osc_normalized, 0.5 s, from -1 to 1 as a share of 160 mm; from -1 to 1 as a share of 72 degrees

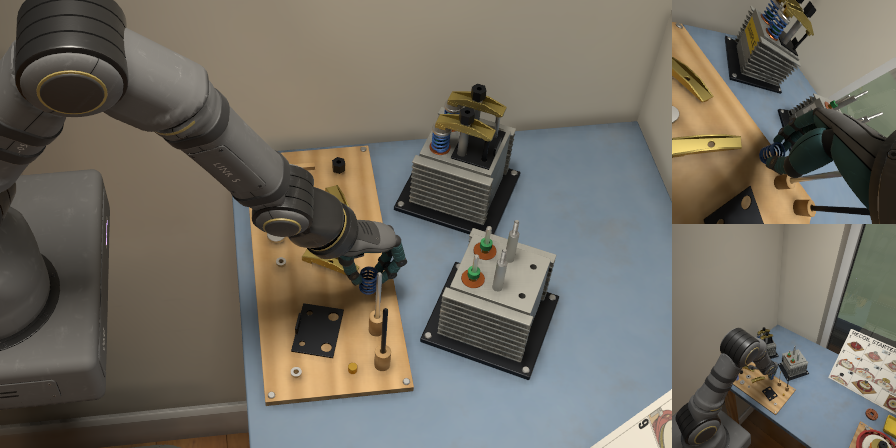R 490 43 50, 0 0 -100, 98 19 0, 17, tips 13 24 105, 20 54 105, 5 52 106. Base. Camera 355 -720 1071, 8 64 -77, 99 -12 0

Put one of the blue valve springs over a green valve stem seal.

[0.348, -0.033, 0.372, 0.003, 0.000, 0.089, 0.96, 0.004, 0.007, -0.002, 0.002, -0.006, -0.001, 0.002, -0.006, -0.002, 0.000, 0.000, 0.000]
